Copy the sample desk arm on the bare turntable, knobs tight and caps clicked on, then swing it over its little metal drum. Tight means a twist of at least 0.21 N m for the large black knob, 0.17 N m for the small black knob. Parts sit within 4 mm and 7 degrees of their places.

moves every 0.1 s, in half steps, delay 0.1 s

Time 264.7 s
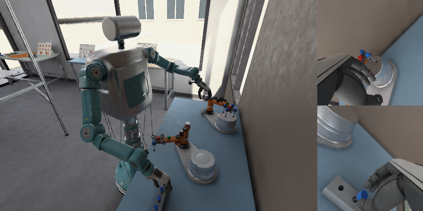C532 R499693360500600500594500467024t515527624i521565626m504567625e413632399 L585652514500600500407500537031t515476624i522430626m504430625e524611586

R501512502t500504500i500493500m500495500
Rt500504500i500493500m500495500
Rt500499500i500498499m500495500
Rm500495500
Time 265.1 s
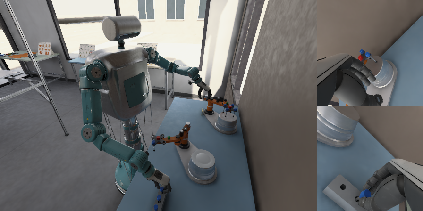C532 R499695360500600500594500467016t515529625i521559627m504561625e414633400 L585652514500600500407500537031t515476624i522430626m504430625e524611586

Rm500495500
Rm500495500
Rt500502500m500499500
Rt500508498i500497499m500499499
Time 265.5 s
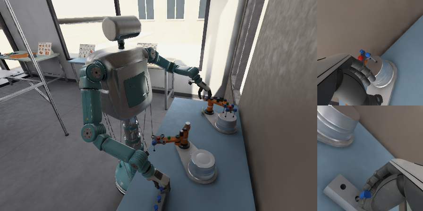C532 R499695360500600500594500467015t515527625i521559625m504557626e414633400 L585652514500600500407500537031t515476624i522430626m504430625e524611586

R499496498t501513497i500494498m500498498
R499476498t501515496i500491497m500496497
R500452500t501509498i500494498m500496498
R502436506
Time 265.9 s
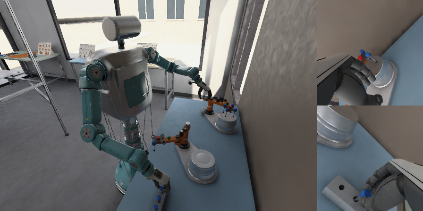C532 R499693360500600500594500467012t515530624i521558625m504557625e413633399 L585652514500600500407500537031t515476624i522430626m504430625e524611586

R502426513500498500500
R502416528499492498500
R504410541500488500500t501510497i499493498
R505408550500488500500t501512497
